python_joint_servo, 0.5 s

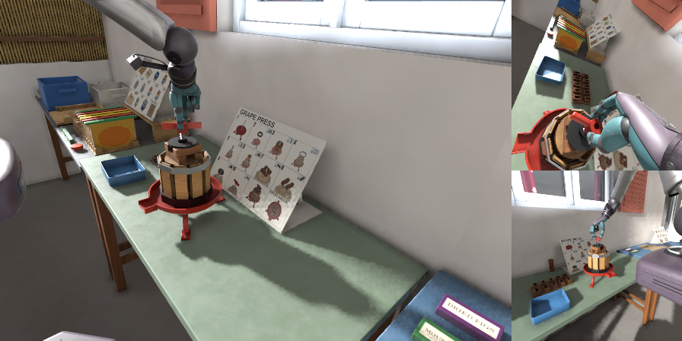R joints -8 28 -25 100 57 60 -108, 528 22 299, -1 -1 -100, 47 88 -1, 21, tips 15 27 125, 24 63 125, 6 65 125, -10 43 56, -22 42 51. Torso joints 740. Base. Camera 199 -724 569, 56 69 -46, 79 -61 5
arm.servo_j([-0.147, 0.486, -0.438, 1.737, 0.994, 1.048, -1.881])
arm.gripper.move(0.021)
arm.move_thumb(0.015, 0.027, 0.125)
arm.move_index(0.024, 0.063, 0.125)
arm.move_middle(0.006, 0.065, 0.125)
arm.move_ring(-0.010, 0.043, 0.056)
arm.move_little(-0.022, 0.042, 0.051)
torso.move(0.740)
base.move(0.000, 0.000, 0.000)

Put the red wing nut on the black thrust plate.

arm.servo_j([-0.141, 0.501, -0.430, 1.744, 1.007, 1.035, -1.900])
arm.gripper.move(0.007)
arm.move_thumb(0.017, 0.042, 0.121)
arm.move_index(0.023, 0.056, 0.123)
arm.move_middle(0.006, 0.058, 0.123)
